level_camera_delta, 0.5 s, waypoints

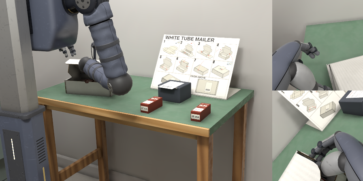R -140 441 1823, -5 40 91, 98 18 -2, 0, tips 16 38 124, 28 50 124, 6 53 124, -10 43 55, -22 42 51. L -370 369 1983, 37 91 -19, -22 -11 -97, 80, tips 15 1 125, 24 -94 125, 7 -95 125, -10 -40 66, -21 -39 59. Base. Camera 1355, -1 28 96, 100 4 0

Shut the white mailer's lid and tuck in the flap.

R499505502498498500500t507529486i492486493m499493496r500499500l500500500 L571520508491562537500t500500500m500500500r500500500l500500500 B500500500
